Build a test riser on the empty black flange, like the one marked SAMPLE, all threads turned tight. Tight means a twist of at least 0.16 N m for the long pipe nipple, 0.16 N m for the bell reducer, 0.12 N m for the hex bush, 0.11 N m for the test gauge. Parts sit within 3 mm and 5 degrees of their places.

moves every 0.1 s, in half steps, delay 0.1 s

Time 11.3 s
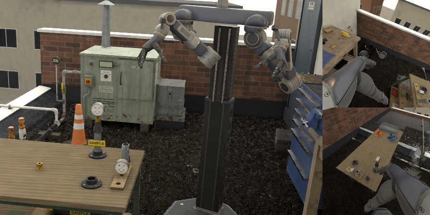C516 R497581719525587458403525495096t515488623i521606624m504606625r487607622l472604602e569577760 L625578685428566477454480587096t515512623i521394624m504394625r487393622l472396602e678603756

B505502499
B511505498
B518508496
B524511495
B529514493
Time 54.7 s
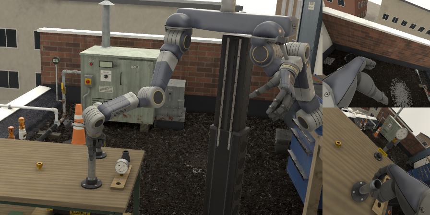C516 R439667628500600500501500600025t515527624i524566625m506567625r490543556l478542551e496604652 L586578545425566492472480594096t515512623i521394624m504394625r487393622l472396602e652604604

R501498506498514500500
hold
hold
R501498504500498500500t502513497i499495499m500495498
Rt501505499i500498500m500498499
R501498506500492500500t500499500i500501500m500501500
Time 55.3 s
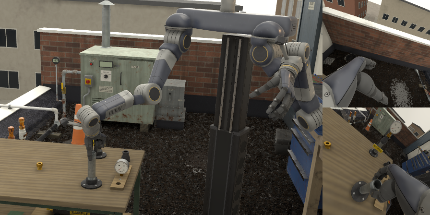C516 R439667628500600500508500600026t515526624i524567625m506567625r490543556l478542551e495603651 L586578545425566492472480594096t515512623i521394624m504394625r487393622l472396602e652604604

R501498506500482500500t499498500i500502500m500502500
R501500504500462500500t499498500i500503500m500503500
R500500502500440500500t499497500i500504500m500505500
R500500502500418500500t500495500i500505500m500505500r500499504l500499503
R500500502500404500500r500499503
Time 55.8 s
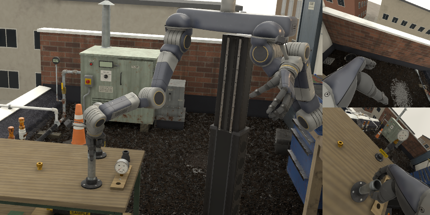C516 R439666628500600500472500596034t515522625i524570625m506572625r490543556l478542551e503612659 L587578546425566492472480594096t515512623i521394624m504394625r487393622l472396602e652604604

R502500502498398500500t500498500i500503500r500498507l501498506
R502500502498398500500r500499504l500499504
R499500504500398500500l500500503
R500500502500398500500r500500502l500500502
R500500502500400502500
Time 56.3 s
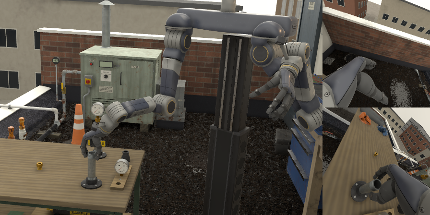C516 R439667628501600500405501532040t515519625i524574625m506574625r490541562l478540557e515624683 L587578546425566492472480594096t515512623i521394624m504394625r487393622l472396602e652604604

R500498502500402502500r500500502
R499498504500408500500r500500502l501500501
R499498504498412500500
R498500502498414500500e492500519
R498500502500412502500l500499501e470498514
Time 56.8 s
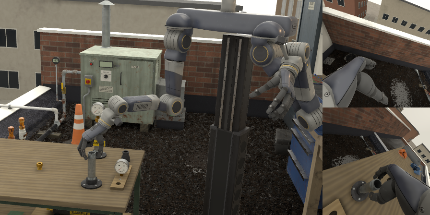C516 R439666628501600500415500447040t515519625i524574625m506574625r490541565l479540559e519625693 L587578546425566492472480594096t515512623i521394624m504394625r487393622l472396602e652603604

R497500506500408500500
R499500504500404500500e440492496
R500500502500398500500
R499500504500396500500
R500498502500396498500
